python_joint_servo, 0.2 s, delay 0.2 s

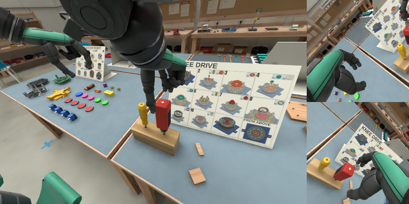R joints 135 0 -85 100 86 -98 99, 382 145 1070, 2 -3 -100, 100 -2 2, 75, tips 15 2 124, 24 92 126, 6 92 125, -10 40 66, -21 39 60. L joints 108 112 -58 115 115 -78 -10, 373 433 1120, 17 -6 -98, -92 34 -18, 40, tips 15 -19 125, 23 -75 126, 6 -74 125, -10 -41 66, -21 -39 60. Torso joints 183. Base. Head 27 28. Camera 170 42 1240, 67 41 -62, 45 -89 -9
right.servo_j([2.348, -0.008, -1.487, 1.737, 1.499, -1.703, 1.737])
right.gripper.move(0.075)
right.move_thumb(0.015, 0.002, 0.124)
right.move_index(0.024, 0.092, 0.126)
right.move_middle(0.006, 0.092, 0.125)
right.move_ring(-0.010, 0.040, 0.066)
right.move_little(-0.021, 0.039, 0.060)
left.servo_j([1.880, 1.953, -1.016, 2.014, 2.007, -1.359, -0.179])
left.gripper.move(0.040)
left.move_thumb(0.015, -0.019, 0.125)
left.move_index(0.023, -0.075, 0.126)
left.move_middle(0.006, -0.074, 0.125)
left.move_ring(-0.010, -0.041, 0.066)
left.move_little(-0.021, -0.039, 0.060)
torso.move(0.183)
base.move(0.000, 0.000, 0.000)
head.move(0.479, 0.485)

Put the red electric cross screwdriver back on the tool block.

right.servo_j([2.373, 0.004, -1.456, 1.772, 1.536, -1.731, 1.759])
right.gripper.move(0.080)
right.move_thumb(0.015, -0.001, 0.124)
right.move_index(0.024, 0.094, 0.126)
right.move_middle(0.006, 0.095, 0.125)
right.move_ring(-0.010, 0.040, 0.065)
left.servo_j([1.882, 1.952, -1.011, 2.012, 2.008, -1.364, -0.178])
left.move_middle(0.005, -0.074, 0.125)
torso.move(0.182)
